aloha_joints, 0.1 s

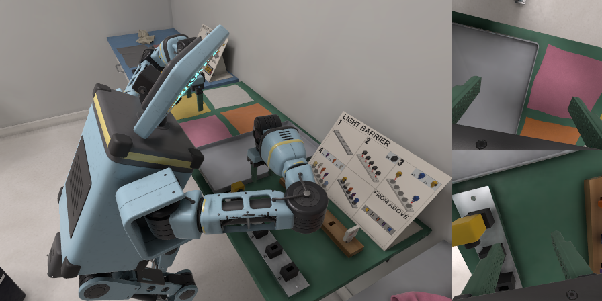R joints 128 34 -86 112 -82 96 -10, 453 -119 131, -1 -2 -100, 100 -1 -1, 60. L joints 144 55 -72 126 -56 110 -101, 346 236 284, 1 0 -100, 1 100 0, 110. Torso joints 345. Base. Camera 4 -721 830, 35 70 -62, 89 -45 0
[2.521, 0.964, -1.251, 2.197, -0.978, 1.923, -1.768, 1.00, 2.226, 0.586, -1.505, 1.958, -1.437, 1.669, -0.181, 0.55, 0.345, 0.000, 0.000, 0.000]

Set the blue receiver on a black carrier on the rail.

[2.519, 0.964, -1.252, 2.197, -0.979, 1.922, -1.769, 1.00, 2.220, 0.611, -1.513, 1.873, -1.462, 1.672, -0.292, 0.55, 0.345, 0.000, 0.000, 0.000]
